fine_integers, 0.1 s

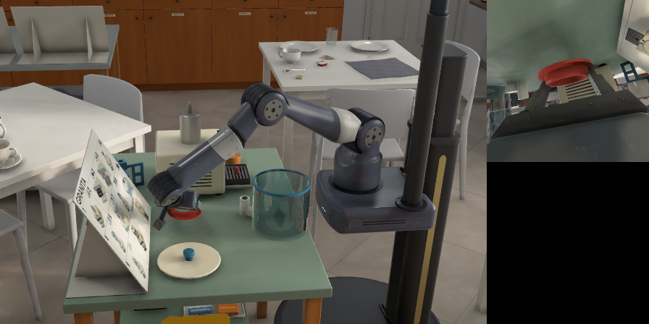R 586 80 55, -23 -73 -64, 95 -31 0, 77. Base. Camera 622 1689 951, -11 -90 -43, -99 12 1
58570,8040,5543,19963,14547,-9301,7657,0,0,0

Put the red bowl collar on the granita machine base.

58452,6867,10831,19959,14523,-9345,6662,1,-6,-1
